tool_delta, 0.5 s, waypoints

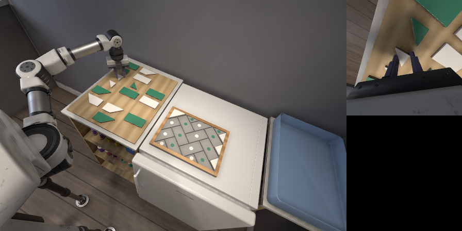R -230 660 759, 0 100 0, 94 0 33, 30. Base. Camera 1537, 10 80 60, 99 -13 0

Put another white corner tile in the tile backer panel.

R490502462500500498490
